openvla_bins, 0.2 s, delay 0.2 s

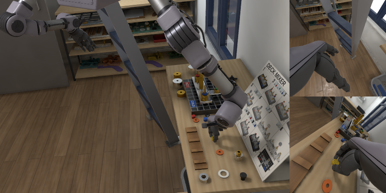R 290 169 1193, 10 83 55, -6 -55 83, 15, tips 15 31 124, 22 62 126, 5 60 125, -11 40 59, -27 38 53. L -298 -275 1627, 56 79 24, 5 25 -97, 96, tips 15 12 123, 26 -105 124, 5 -106 125, -16 -106 122, -40 -102 103. Base. Camera 867, -10 -83 -56

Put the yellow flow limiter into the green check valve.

144 99 148 127 117 120 1 128 128 128 128 128 128 128 128 128 128 128 128 128 129 127 128 128 128 128 128 128 255 128 128 128 128 128 128 128 128 128 128 128 128 128 128 128 128 128 128
